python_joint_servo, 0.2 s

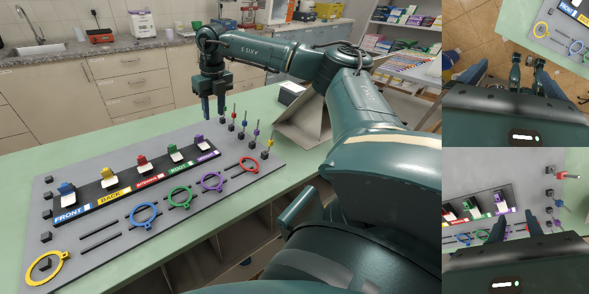R joints 100 62 -93 82 -86 96 31, 498 -407 154, -1 0 -100, -18 -98 0, 41. L joints 125 52 -95 114 120 -102 64, 362 206 285, 0 0 -100, 0 -100 0, 110. Torso joints 367. Base. Head -43 40. Camera 91 -58 465, 56 -52 -64, -68 -73 0
right.servo_j([1.744, 1.075, -1.629, 1.427, -1.498, 1.681, 0.532])
right.gripper.move(0.041)
left.servo_j([2.186, 0.905, -1.652, 1.986, 2.086, -1.781, 1.122])
left.gripper.move(0.110)
torso.move(0.367)
base.move(0.000, 0.000, 0.000)
head.move(-0.752, 0.699)

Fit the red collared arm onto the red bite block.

right.servo_j([1.783, 1.070, -1.643, 1.235, -1.516, 1.713, 0.343])
head.move(-0.749, 0.698)
